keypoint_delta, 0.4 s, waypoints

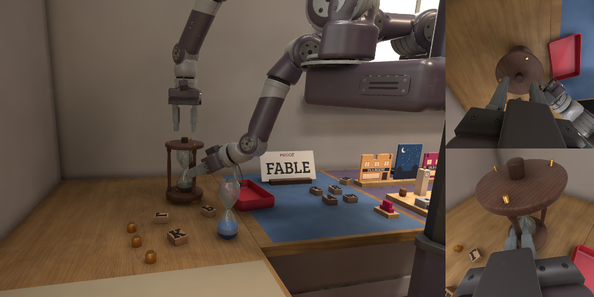R -82 259 857, -76 50 41, 47 0 88, 12. L -117 123 894, 0 100 0, 99 0 -11, 45. Base. Camera 365, 1 21 98, 100 -3 0

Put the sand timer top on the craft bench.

R500501501505502510493502488 L499536500499499499499499499 B500500500
